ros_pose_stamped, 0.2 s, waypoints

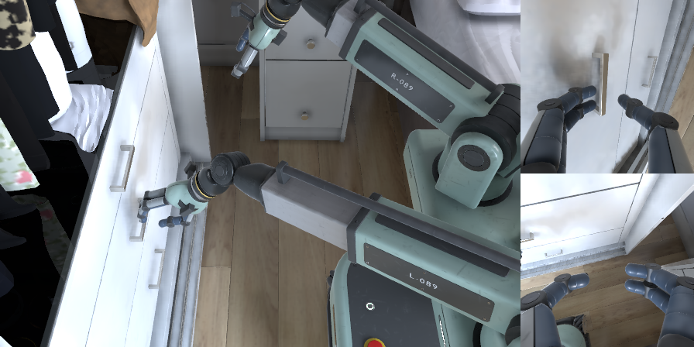R 511 -462 629, 49 -12 -86, -19 -98 3, 45, tips 0 -32 130, 12 30 131, -12 30 131. L 685 -158 450, 71 0 -71, -71 0 -71, 30, tips 0 24 145, 12 -23 147, -12 -23 147. Camera 437 457 1383, 2 -62 -78, -100 -2 -1
right_pose: {position: {x: 0.5110, y: -0.4624, z: 0.6289}, orientation: {x: 0.960, y: -0.089, z: 0.261, w: 0.041}}
right_gripper: {position: 0.0448}
right_thumb: {thumb_x: 0.0000, thumb_y: -0.0316, thumb_z: 0.1298}
right_index: {index_x: 0.0115, index_y: 0.0304, index_z: 0.1305}
right_middle: {middle_x: -0.0115, middle_y: 0.0304, middle_z: 0.1305}
left_pose: {position: {x: 0.6847, y: -0.1580, z: 0.4496}, orientation: {x: -0.654, y: 0.653, z: -0.270, w: 0.270}}
left_gripper: {position: 0.0301}
left_thumb: {thumb_x: 0.0000, thumb_y: 0.0239, thumb_z: 0.1454}
left_index: {index_x: 0.0115, index_y: -0.0232, index_z: 0.1467}
left_middle: {middle_x: -0.0115, middle_y: -0.0232, middle_z: 0.1467}

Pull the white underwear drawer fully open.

right_pose: {position: {x: 0.5110, y: -0.4624, z: 0.6289}, orientation: {x: 0.960, y: -0.088, z: 0.261, w: 0.041}}
right_gripper: {position: 0.0457}
right_thumb: {thumb_x: 0.0000, thumb_y: -0.0316, thumb_z: 0.1297}
right_index: {index_x: 0.0115, index_y: 0.0307, index_z: 0.1306}
right_middle: {middle_x: -0.0115, middle_y: 0.0307, middle_z: 0.1306}
left_pose: {position: {x: 0.6977, y: -0.1580, z: 0.4348}, orientation: {x: -0.654, y: 0.653, z: -0.271, w: 0.270}}
left_gripper: {position: 0.0302}
left_thumb: {thumb_x: 0.0000, thumb_y: 0.0237, thumb_z: 0.1459}
left_index: {index_x: 0.0115, index_y: -0.0235, index_z: 0.1468}
left_middle: {middle_x: -0.0115, middle_y: -0.0235, middle_z: 0.1468}
